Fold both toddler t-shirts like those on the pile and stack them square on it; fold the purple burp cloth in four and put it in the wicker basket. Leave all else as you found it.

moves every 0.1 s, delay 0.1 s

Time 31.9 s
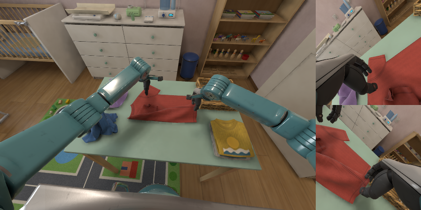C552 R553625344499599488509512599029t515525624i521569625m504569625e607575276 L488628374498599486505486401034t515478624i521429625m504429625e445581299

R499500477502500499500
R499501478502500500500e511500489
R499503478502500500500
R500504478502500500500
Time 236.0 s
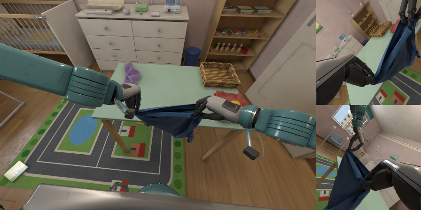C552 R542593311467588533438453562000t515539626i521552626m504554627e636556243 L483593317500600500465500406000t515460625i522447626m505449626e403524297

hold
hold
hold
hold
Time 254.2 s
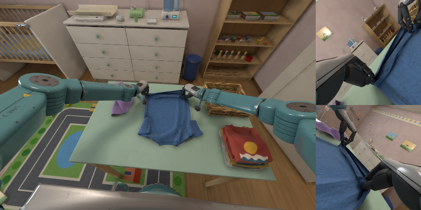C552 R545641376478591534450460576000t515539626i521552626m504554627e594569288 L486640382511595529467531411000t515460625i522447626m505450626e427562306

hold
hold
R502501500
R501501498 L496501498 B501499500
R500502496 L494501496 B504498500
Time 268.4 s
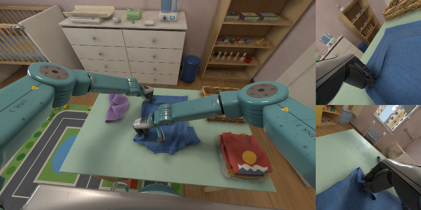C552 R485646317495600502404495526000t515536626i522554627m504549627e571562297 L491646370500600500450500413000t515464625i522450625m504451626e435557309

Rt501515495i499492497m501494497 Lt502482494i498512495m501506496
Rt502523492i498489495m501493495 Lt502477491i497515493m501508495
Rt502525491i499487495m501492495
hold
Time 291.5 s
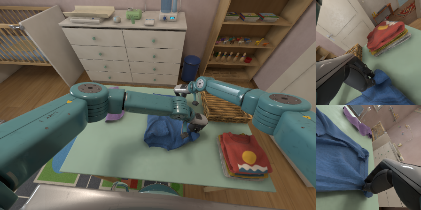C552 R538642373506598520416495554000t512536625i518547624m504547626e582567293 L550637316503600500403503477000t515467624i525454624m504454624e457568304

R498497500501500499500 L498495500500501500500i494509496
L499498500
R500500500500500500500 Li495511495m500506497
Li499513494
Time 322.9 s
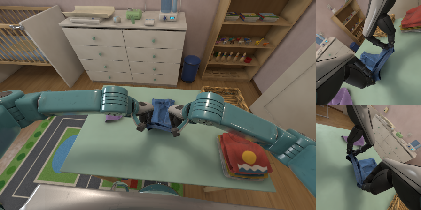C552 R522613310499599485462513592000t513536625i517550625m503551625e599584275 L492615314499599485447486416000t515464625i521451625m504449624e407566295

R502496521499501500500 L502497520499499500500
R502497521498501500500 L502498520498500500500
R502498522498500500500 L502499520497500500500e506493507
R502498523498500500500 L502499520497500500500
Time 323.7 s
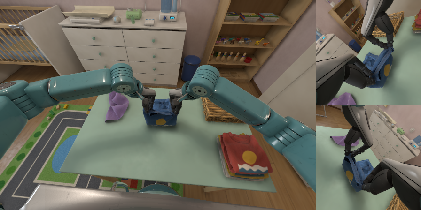C552 R523610328498598479464519591000t513536625i517550625m503551625e594579282 L494613331498598478449480416000t515464625i521451625m504449624e412562300

R502502521496500500500 L502502520497499500500
R502504521496500500500 L502504520497499500500
R502506521497500501500 L501506520496500500500
R502508522497500501500 L501508520496500500500
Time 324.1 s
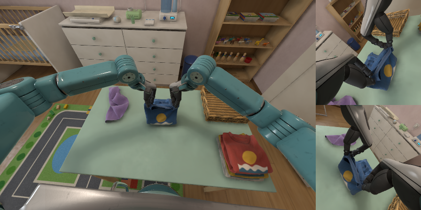C552 R524611337498596473464525590000t513536625i517550625m503551625e590577285 L495613339498596473449476417000t515464625i521451625m504449624e417562302

R502510521497500500500 L502509519497500501500
R502511520497500500500 L502510518497500501500
R502511519497500500500 L501510517497500500500
R502512518497500500500 L501511516497500500500
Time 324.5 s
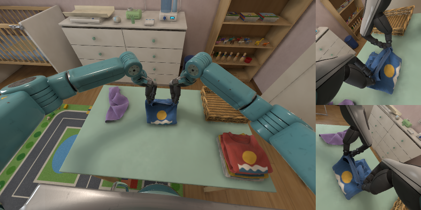C552 R525615346497595468464529588000t513536625i517550625m503551625e585575288 L496617347497595467449470419000t515464625i521451625m504449624e423562304

R501514516497501500500 L501512516497500500500
R501515516498501500500 L501514515498500501500
R501516515498500500500 L501515514498500501500
R501517514498500500500 L501516513498500500500
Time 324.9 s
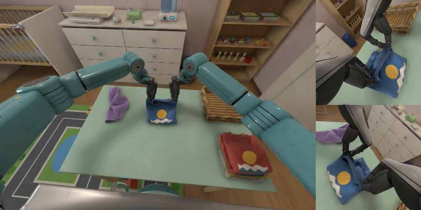C552 R526621353497593463464533587000t513536625i517550625m503551625e578573291 L496622354497593463449466421000t515464625i521451625m504449624e430564306

R501518513498500500500 L501516512498500500500
R501518512498500500500 L501516511498500500500
R501518511498500500500 L501516510498500500500
R501517509 L501515508
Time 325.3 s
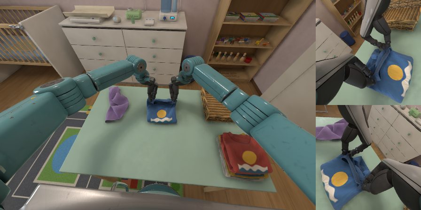C552 R526628359497591460464536586000t513536625i517550625m503551625e570571293 L496629359496591460449463422000t515464625i521451625m504449624e439566306

R501516507500500500500 L501514506
R501512505500500500500 L500510504500500501500
R500508504e479485504 L500507502
R500504502e485489504 L500503501500500500500
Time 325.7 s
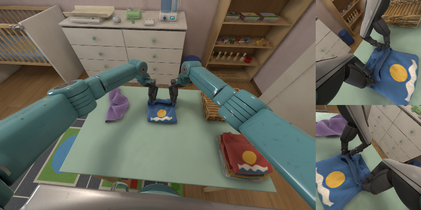C552 R526635362496591458463538585000t513536625i517550625m503551625e560567295 L497635362496591458449462423000t515464625i521451625m504449624e446567306

Re494495502
Re499500501 L500501500
Re500501501
Re500501501
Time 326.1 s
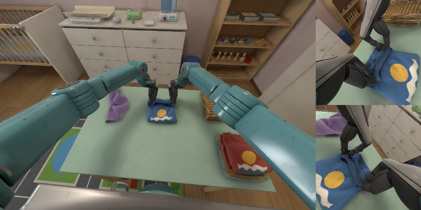C552 R526636362497591458464538585000t513536625i517550625m503551625e556565296 L497636362496591458449462423000t515464625i521451625m504449624e447567306

R500500500e501500502
Re500501501
R500500500
hold
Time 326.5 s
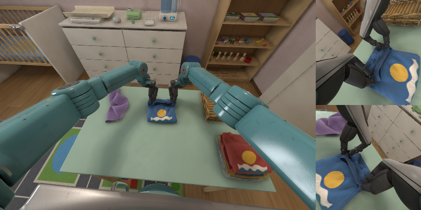C552 R526636362497591459464538585000t513536625i517550625m503551625e557565296 L497636362496591458449462423000t515464625i521451625m504449624e447567306

hold
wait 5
R500501500 L501501500
R500503499499500500500 L501502500
R500504499 L501504500
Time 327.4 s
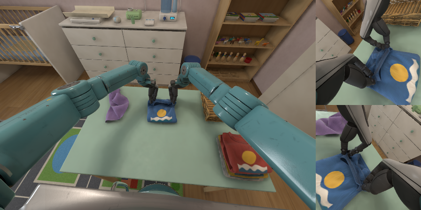C552 R526637362497591458464538585000t513536625i517550625m503551625e557565296 L497636362496591458449462423000t515464625i521451625m504449624e447567306

R501504499 L501505501
R502505499 L502506501
R501506499 L503505501
R500505499 L502504501
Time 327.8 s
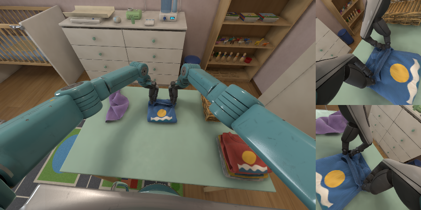C552 R527638362497591458464538585000t514536625i517550625m503551625e554564296 L498638363496591458449462423000t515464625i521451625m504449624e450568305

R500503499e506503499 L501503500
R500502499e508504499
Re504502499
hold
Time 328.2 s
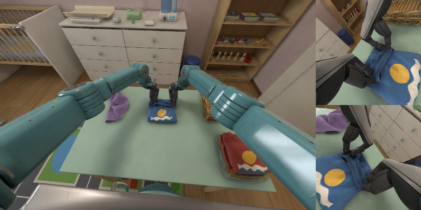C552 R527640361497591458464538585000t514536625i517550625m503551625e555565296 L498640363496591458449462423000t515464625i521451625m504449624e451568305

hold
hold
hold
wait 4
R500500502501500500500e498498500 L501500501
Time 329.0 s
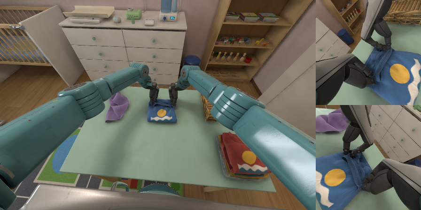C552 R527640361497591458464538585000t514536625i517550625m503551625e555565296 L498640363496591458449462423000t515464625i521451625m504449624e451568305

R500499503502500500500t503514495i503494497m501499498e496497500 L501500502t502484494i499507497m500499500
R500499503502500500500t502500498i503507500m501511500e498499500 L501499503501500500500t501500498i500491500m500489501
R499500502502500500500t501489500i503518501m501517501e502502501 L501499502502500500500t500511499i500482501m500485501
R499500503t501486500i502519501m500515500e504503499 L501500502502500500500t500515500i500480500m500484501
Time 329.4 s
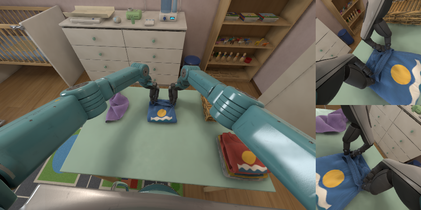C552 R527640362497592460464536586003t515537624i520553625m504556625e554565296 L498640364496591459449463422003t515463624i521447625m504443625e453568305

R499499503502500500500t500488501i501515500m500511500e505503500 L501500503
R499499503502500500500t500495500i501506499m500505499e506503500 L501499503501500500500t500506500i500494499m500495500
R500499503502500500500i500502500m500502500e505502500 L502499502502500500500t500501500
R500500502502500500500e504502501 L501500502
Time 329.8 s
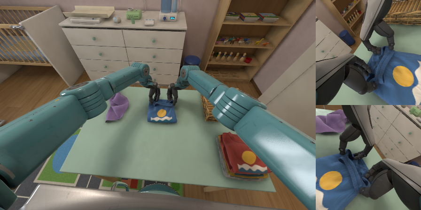C552 R526640364497593462464534587031t515524624i521570625m504570625e556566295 L499639365496592461449464421032t515477624i521430625m504430625e453567305

R499499502502500500500e503501501 L501500502501500500500
R499499501e501500500 L501499501
hold
hold
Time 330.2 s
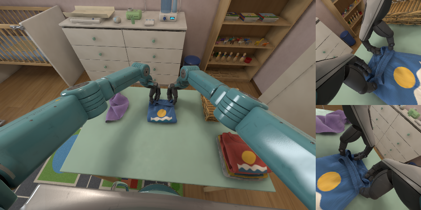C552 R526640364497593464464532587032t515524624i521570626m504570625e557566295 L499639365496592462449465421032t515477625i521430625m504430625e453568305

hold
hold
R500500502501500500500 L500500501502500499500
R500499503503499500500 L501500502503501499500
R499499503505498500500 L502499503505502499500
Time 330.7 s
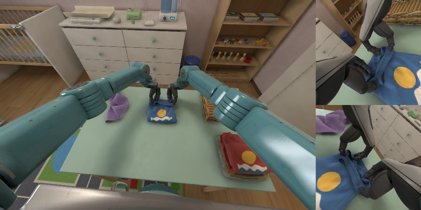C552 R526640365497594465464532588032t515524624i521570626m504570625e557566295 L499639366497593463449467421032t515477625i521430625m504430625e452568305

R500499504507498500500 L503498505507502499500
R499498505508498500500e520504499 L502498506508502499500
R498497506509497500500 L503498506508503498500
R498497506509497500500 L503498507509503498500
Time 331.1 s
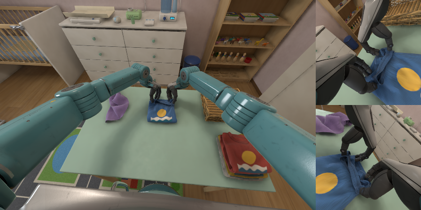C552 R526639367498597474461523589032t515524624i521570626m504570625e565569295 L500639368497596472447475419032t515477625i521430625m504430625e448569305

R498498507509497500500 L503497507510503498500
R499498507510497500500 L502497507510503499500
R498497507510498500500 L503497506509502499500
R499497507510499499500 L503498506509501499500
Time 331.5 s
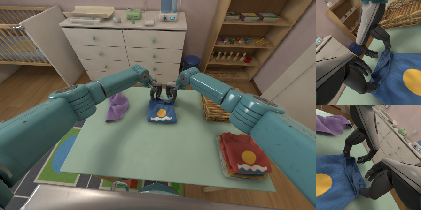C552 R525638370499599488457511590032t515524624i521570626m504570625e570570294 L502638371498599486442488419032t515477625i521430625m504430625e444570305

R498498507510499499500 L502498507510502499500
R499498507510498499500 L501498508510502499500
R500498508509498500500 L501498509510501499500
R501499510509499500500 L502498510509500499500
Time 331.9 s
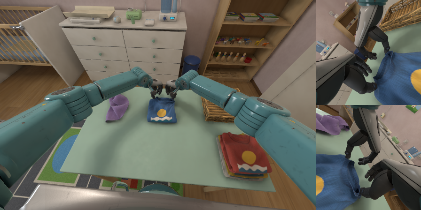C552 R524637374501600503455498589032t515524624i521570626m504570625e574572293 L502637375500600500440500420032t515476625i521430625m504430625e441571304

R502499511509500499500 L501499511509500499500
R501499511509501499500 L501500511509500499500
R500499510509500499500 L500499510509500499500
R501499507507500500500 L501498508507500499500
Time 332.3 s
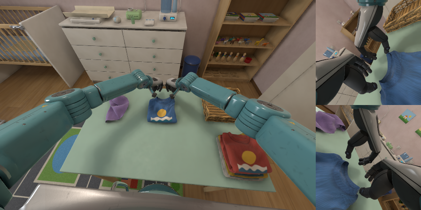C552 R525636379502599516455487588032t515524624i521570626m504570625e574573292 L503636380501599514440512421032t515476625i521430625m504430625e440573303

R502497505504500500500 L500496507504500500500
R503494504503500500500 L499494506502500500500
R503492504 L498492505502500500500
R504490503501500500500 L496490504
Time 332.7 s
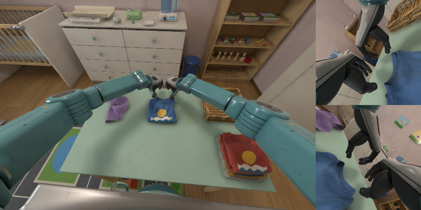C552 R526635382502597523454480587032t515524624i521570626m504570625e574574292 L503635384502598521440518422032t515476625i521430625m504430625e440573303

R504488502501500500500 L496488504501500500500
R505488501 L495488503501500500500e492492503
R505489501501500500500 L496489502501500500500
R504491500 L497491501
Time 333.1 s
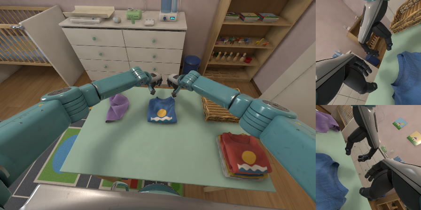C552 R527630383502597525454479586032t515524624i521570626m504570625e577572292 L501630385502597523440519422032t515476625i521430625m504430625e438571304

R503494500 L497494500
R502497500
hold
hold
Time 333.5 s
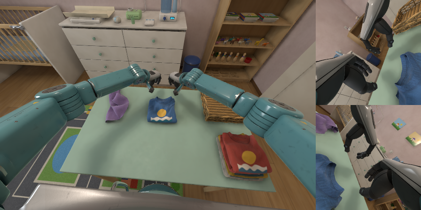C552 R529627383502597526454478586032t515524624i521570626m504570625e580571292 L500627386502597523440520422032t515476625i521430625m504430625e436570304

R501500498500498500500t500497500i500502500m500503500 L499500498500502499500t500503500i500497500m500498500
R502499496499496501500t500494500i500505500m500506500 L496499497499504499500t500506500i500495500m500495500
R503499494499494502500m500505500e512494500 L493500495498506499500t500505500
R504500491498492502500e514493499 L491500493497508499500
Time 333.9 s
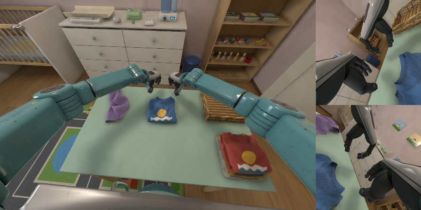C552 R529627382501597525452478585036t515521624i521572626m504573625e581571292 L499627385503597523438520424036t515479625i521427625m504428625e434569304

R505500489497490503500t500499500 L491500490497510498500
R505500488496488503500 L490499489496512498500
R504500487496487503500 L491500488496512498500
R502500488497488504500 L493499489496512498500
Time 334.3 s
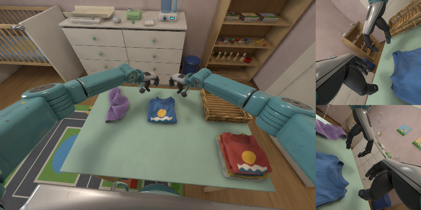C552 R531627378494598521441479578042t515518624i521575626m504576625e587568291 L496627381508598517428518433041t515482625i521425625m504425625e428568304

R501500488497488504500 L494500488496512498500
R500500487497488502500 L496500488496513498500
R499500486497488500500 L498501486497513499500
R497502485498488499500 L500502485499513501500
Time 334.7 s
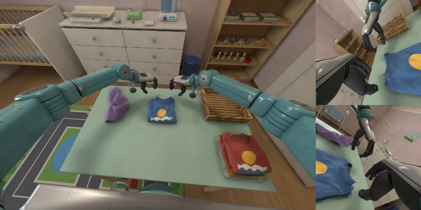C552 R531627372486598515429480567042t515518624i521575626m504576625e590569289 L493627375514599510418517446042t515482625i521425625m504425625e425569303

R495503485498488498500 L501503484499513502500
R494505485498488497500 L502504484499513502500
R493506486498488498500 L502506485499513502500
R493507488498488498500 L503507487499513502500
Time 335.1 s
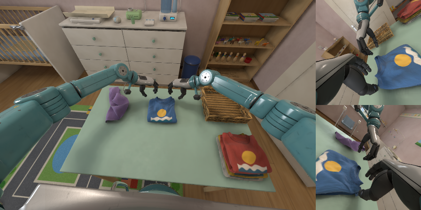C552 R529628365487599510417484554042t515518624i521575626m504576625e590570289 L494628368513599506408514463042t515482625i521425625m504425625e425570302

R494508491499489498500 L503508490499512501500
R495510494499491498500 L503511493499510501500
R496516497499495498500 L503516496500506501500
R496521498 L503521498
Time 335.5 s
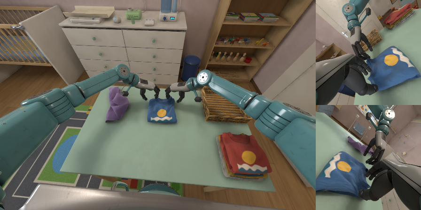C552 R527632361488599506409487540042t515518624i521575626m504576625e587572289 L495632364512599502403512479042t515482625i521425625m504425625e428572302

R498524499 L502524498
R499523500 L501523499
R500520500 L500521500
R500518500500500500500 L500517501
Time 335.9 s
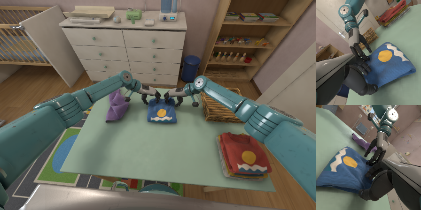C552 R526641361489599505409488539042t515518624i521575626m504576625e581576289 L496641363512599502403512481042t515482625i521425625m504425625e433576301

R500514500 L500513500
R500509500 L500509500
R500506500 L500505500
Li500499501
